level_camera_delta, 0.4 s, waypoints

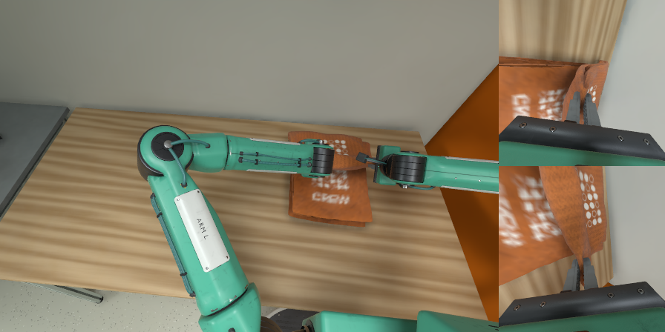R 410 700 493, 6 78 62, 8 -63 78, 8. L 196 700 516, 8 78 62, 9 -62 78, 7. Base. Camera 884, 1 83 56, 100 -1 0

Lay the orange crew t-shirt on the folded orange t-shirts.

R489579412509500499499 L490580413509499499499 B500500500
